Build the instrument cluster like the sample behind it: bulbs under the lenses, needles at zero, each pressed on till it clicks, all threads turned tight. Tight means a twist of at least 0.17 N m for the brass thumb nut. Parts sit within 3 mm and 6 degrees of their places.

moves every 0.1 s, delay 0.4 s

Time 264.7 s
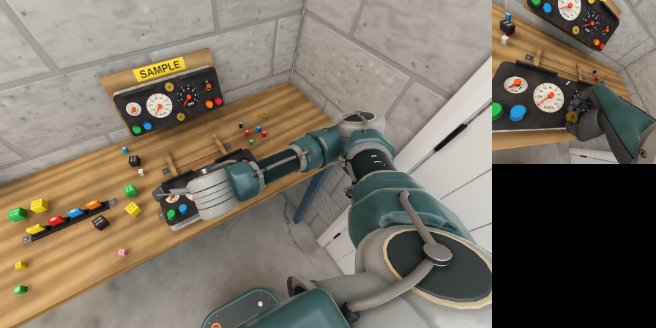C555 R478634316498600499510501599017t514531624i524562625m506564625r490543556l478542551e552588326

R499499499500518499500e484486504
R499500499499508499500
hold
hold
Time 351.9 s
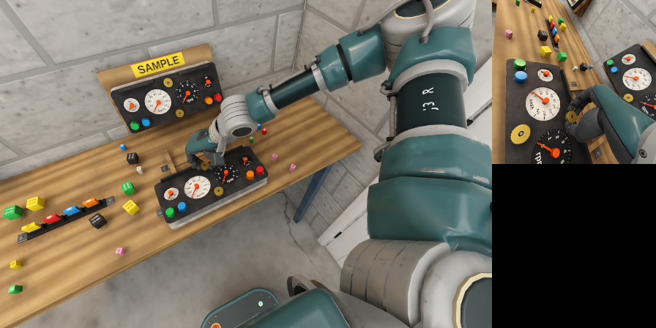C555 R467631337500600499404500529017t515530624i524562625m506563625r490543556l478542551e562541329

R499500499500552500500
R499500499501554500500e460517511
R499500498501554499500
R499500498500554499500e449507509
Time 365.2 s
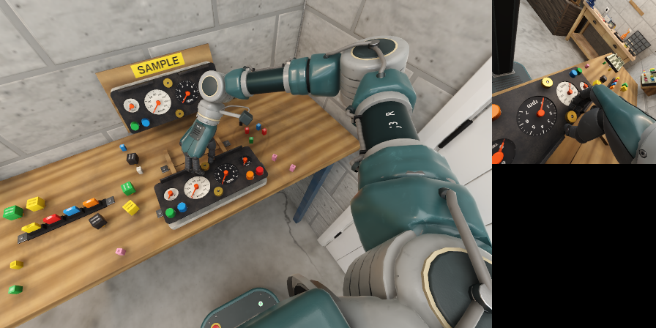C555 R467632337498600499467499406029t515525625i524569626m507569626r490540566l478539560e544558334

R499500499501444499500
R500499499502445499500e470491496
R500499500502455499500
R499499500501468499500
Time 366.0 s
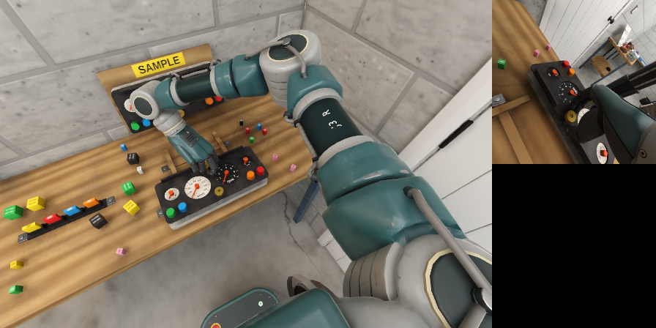C555 R467632337499600498590500457029t515525625i524569626m506569625r490540566l478539560e517554333

Re497498500
hold
Rt500506500i500494500m500495500
R500500499500501500500
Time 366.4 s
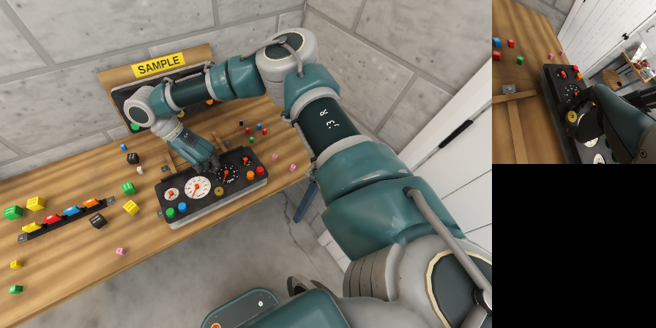C555 R467632337499600499594501465029t515525625i524569626m506569625r490540566l478539560e517554332

R500500499500502500500t500506500i500494500m500495500
R499500499500502500500t500501499i499498499m500499499
R499500499501503500500t501505498i499496499m500498499r500500499l500500499
R499500499501503500500t501510497i499494498m500495498r500500497l501500497
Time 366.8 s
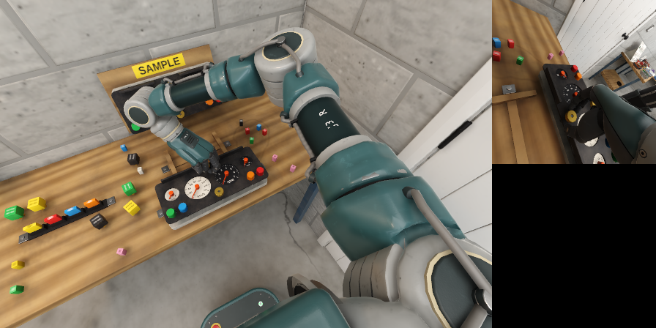C555 R467632337499600499594501465023t515528625i524566626m506567625r490540566l478539560e517554332

R499500499500503500500t501512497i499493498m500494498
R499500499500504500500i499493498r500500497l501501497
R500500499500512500500m500494498r500500497l501501497
R500500499500526500500r500500497
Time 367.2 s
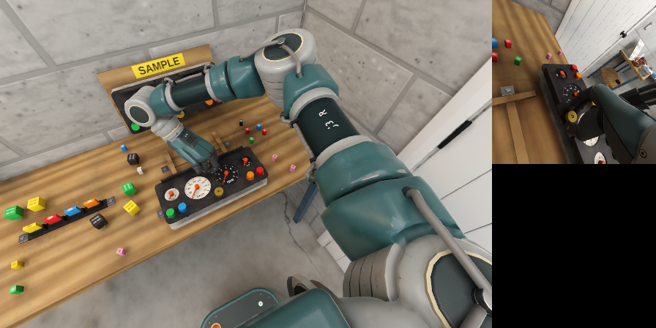C555 R467633337499600499592501461019t515530624i524564626m506565625r490540565l478539559e517554333

R500500499501539500500r500500497l500500498e514505502
R500500499501548500500
R500500499500552500500t503510497r500501497l500500498e530506503
R500500498500553501500
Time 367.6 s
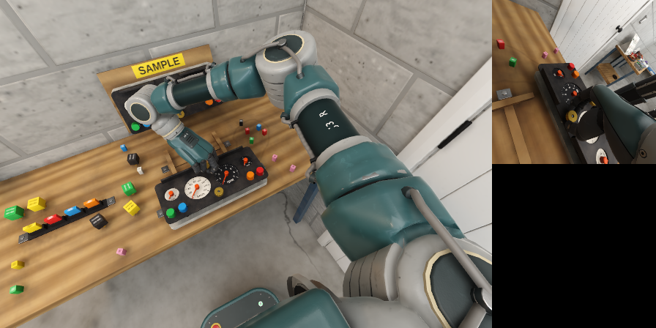C555 R467633337499600499586500448018t514532624i524564625m507565625r490540561l479540555e518556333

R500500498500554500500e544503501
R500500498500554500500i498493498r499501499l500501499
R500500498500554500500e548496496
R500500498501554501500
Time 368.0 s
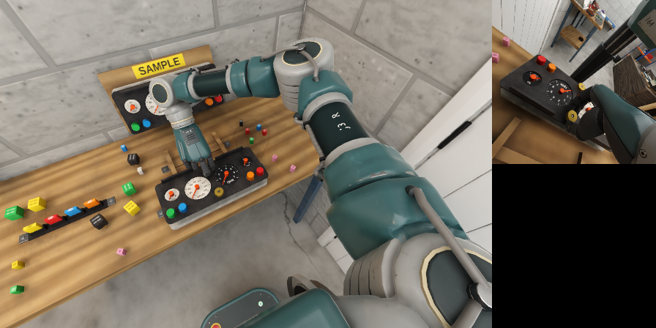C555 R467632337499600500529500404017t514532624i524564625m507565625r491540558l479540553e531558334

R500500498501553500500t502511497r500502499l500501499
R500499499500552500500
R499499499500547501500
R499500498501536501500e512476495
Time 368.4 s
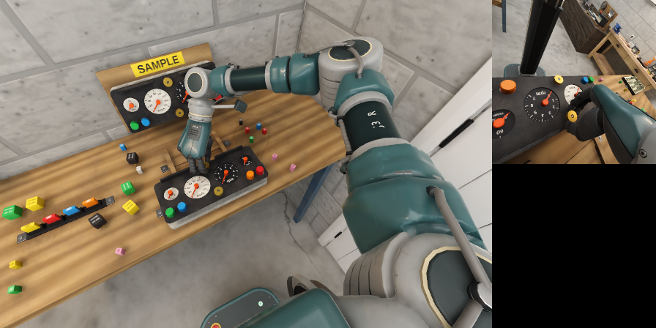C555 R467632337500600500450500413018t515531624i524563625m507564625r490541557l478541552e551557333

R498500499501527500500t503510498i499495499m499496499
R498499499500524500500t503508498m499497499
R499499499500523500500t502510498m500497499e489469499
R499499499500522500500t502512497m500497499e486469499
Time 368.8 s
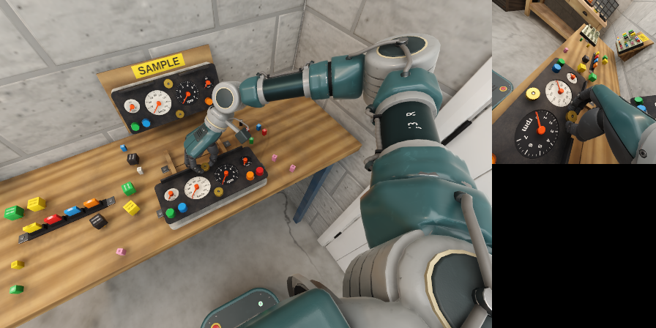C555 R467632337499600500404499473018t514531624i524563625m507564625r490543556l478542551e562550329

R499500498500520500500i499494498e495486499
R499500497500518500500t502513496m500496498e510509499
R499500498500518500500e517526499
R499500498500519500500e518532499
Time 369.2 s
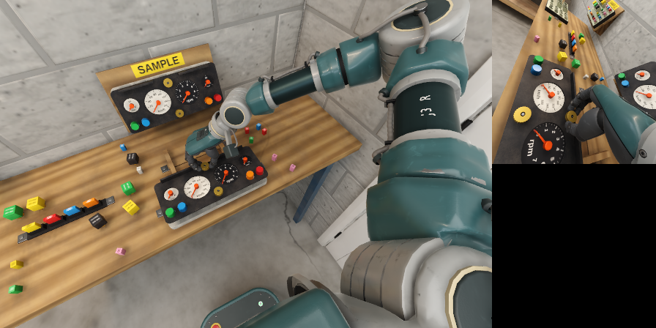C555 R467632337500600500400500502018t515530624i524563626m506563625r490543556l478542551e559536329

R499499499500520500500
R499500499500528499500
R499500498501539499500
R499500499501548500500e480522508
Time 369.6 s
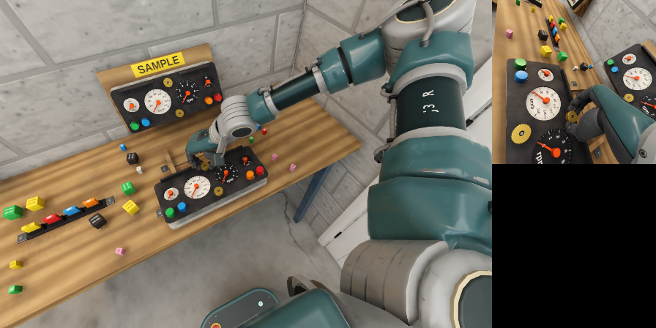C555 R467631337500600500404500529017t514531624i524563625m506564625r490543556l478542551e564544328

R499500499501553500500
R498499499501555499500e455516511
R498500499500555499500e450515509
R499500499500555499500t504511497
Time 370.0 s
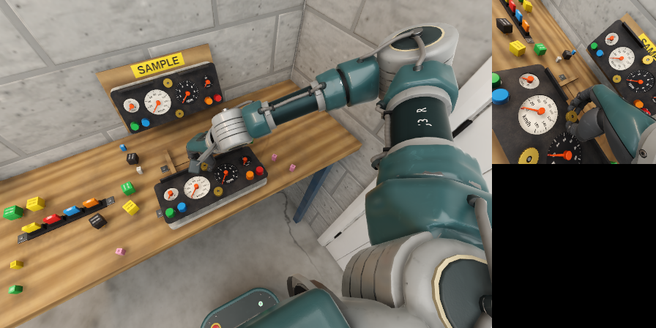C555 R467632336500600499436500576017t514531624i524563625m506564625r490543556l478542551e561554330

R499499499500555499500e453517502
R499500499500548499500e460503501
R499499498500537498500e466491500
R500499498500524498500e479489500
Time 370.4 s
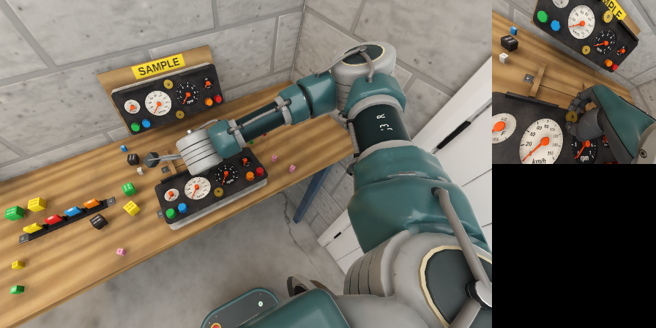C555 R467632337499600499501501600017t514531624i524563625m506564625r490543556l478542551e542561334

hold
R500499498
hold
R499499498500501500500
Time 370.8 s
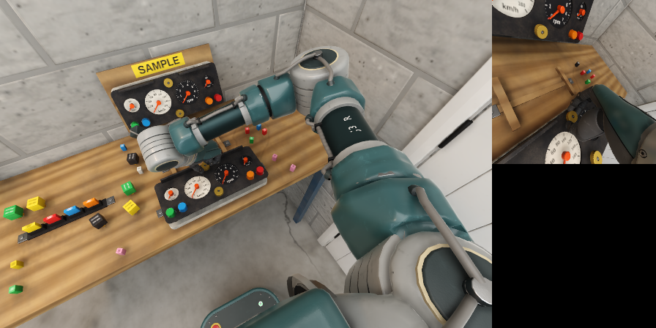C555 R467632337499600499560501580017t514531624i524563625m506565625r490543556l478542551e528560334

hold
hold
R499499499500498500500t502505499i499497499m500497499
R500499499500494500500t500499500i500499500m500499500
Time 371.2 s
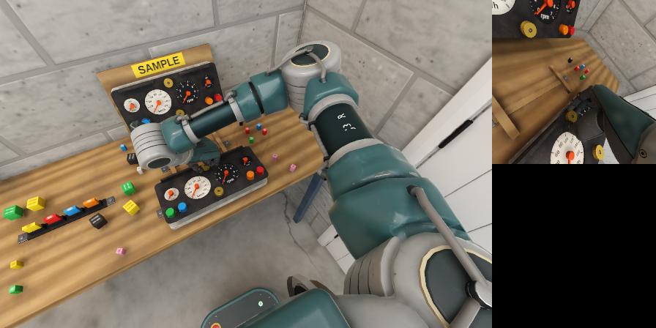C555 R467632336500600499564501577017t515532624i524563625m506564625r490543556l478542551e528559334

R500499499500486500500i500501500m500501500
R499499498500476500500t500499500i500502500m500502500
R499499499500463500500t500498500i500502500m500503500e523485501
R501500499500453500500t500497500i500503500m500502500
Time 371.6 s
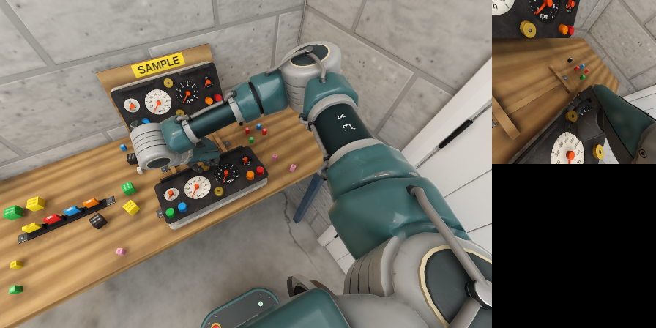C555 R467632336500600499563501578018t515531624i524564625m506565625r490543556l478542551e528559334

R501499498500448500500m500502500e544485497
R501499498500446500500t500498500i500502500m500500499r500499502l500499501e548486494
R500499498500445500500t500498500m501500500r500498504l500499504
R500500499500446501500m500500501r500499503l500499503e545485489
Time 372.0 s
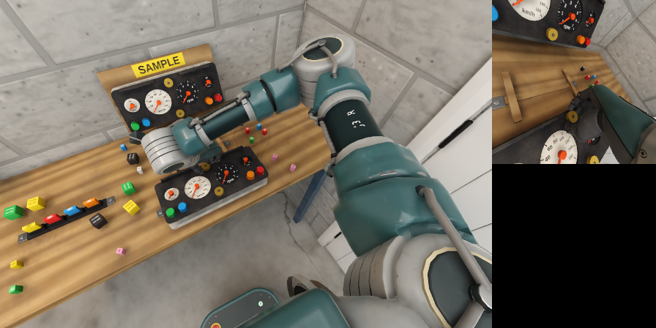C555 R467632337500600499523501597023t515529624i524566626m506568625r490543556l478542551e539554334

R501501499499448501500r500499506l501499505
R500499499499450500500e516474492
R499499500500463501500r500499505l500500503
R498498501500479502500r500500502l500500502
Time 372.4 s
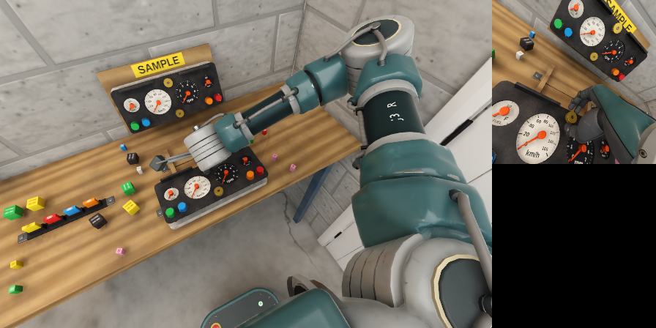C555 R467632336500600500437500578028t515526624i524569626m507569625r490541559l478540554e557548331

R500499500500488501500r500500502
R500499499500489500500
R500500498500489499500l501500501
R499500499500489499500e480477499
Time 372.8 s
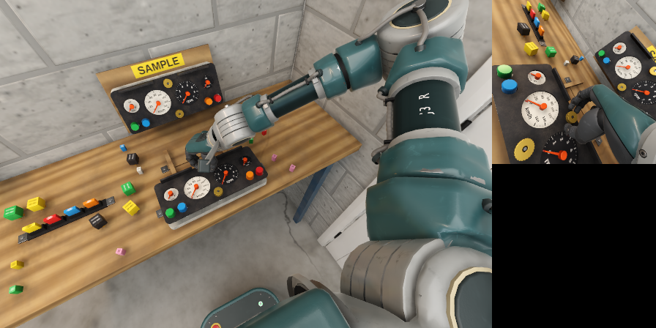C555 R467632337500600500406500535028t515525624i524569626m506569626r490540565l478540558e560539329

R500500499500490500500e486486499
R500500499500490500500e497498500
R499500498500489500500l500499500
R499500497500487500500
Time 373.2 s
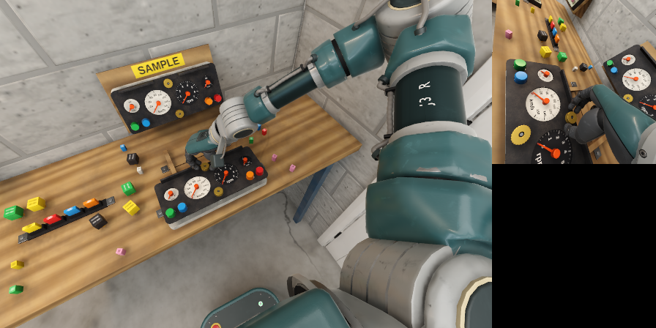C555 R467632337500600500401500516028t515525624i524569626m506569626r490540566l479540559e554530329

R500500498500480500500e528549502
R501500498500473500500e524557501
R501500499500470500500e511549501
R500500498500465500500
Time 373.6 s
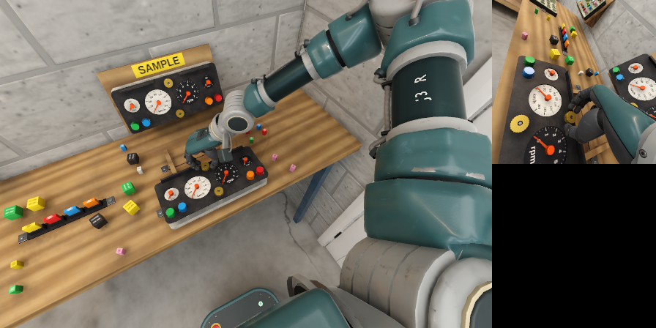C555 R467631337499600501400499503028t515525624i524569626m506569626r490540566l479539559e557535329

R499501498500455500500m501502500e480536506
R498501498500448500500
R498501499500445500500
R498499499501450500500
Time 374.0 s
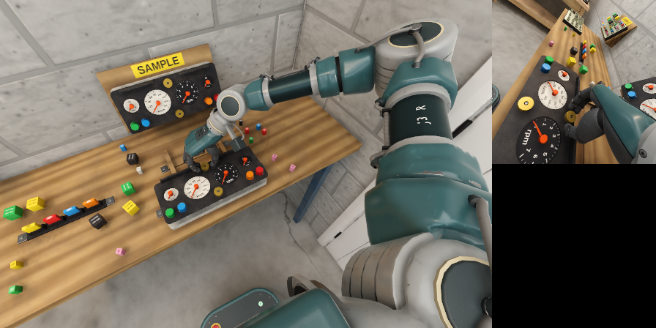C555 R467631337499600500407499464027t515525624i524569626m506567625r490540566l479539559e562554330

R499499499501461499500e463499505
R499499499501475499500
R499499499500489499500
R500500499500497499500
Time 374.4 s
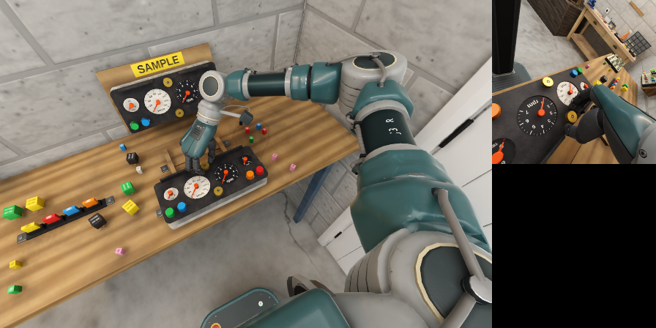C555 R467631337498600499457498410028t515525624i524569626m507569625r490540566l479539559e547563333

hold
R499500499501500500500
Rt500504500i500494500m500495500
R500500499500501500500
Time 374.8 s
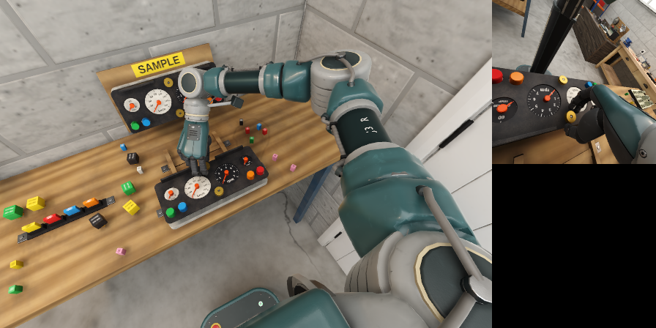C555 R467631337499600499486499401029t515525624i524569626m507569625r490540566l479539559e540562334

R500500499500502500500t500504500i500494500m500494500
R500500499501503500500t500504501i500498500m500494500
R501500499501503500500t500499500i499498499m500499499
R501500499500503500500t501508498i499493498m499496498r500500499
